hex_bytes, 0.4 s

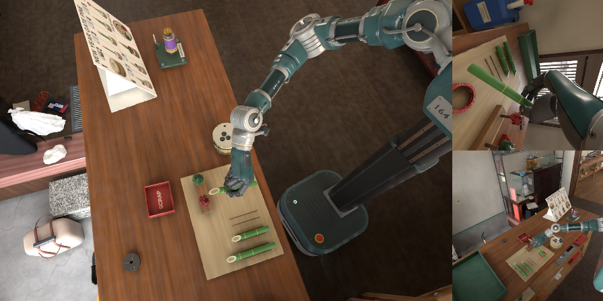R 17 834 254, -54 76 -37, 46 -10 -88, 13, tips 15 32 124, 24 60 125, 6 60 125, -10 42 56, -22 41 51. Base. Camera 968, 1 91 41, 100 -1 0

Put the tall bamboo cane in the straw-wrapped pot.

76D5A25C172F4B4761FE8800800800800800800800800800800800800800800800800800800
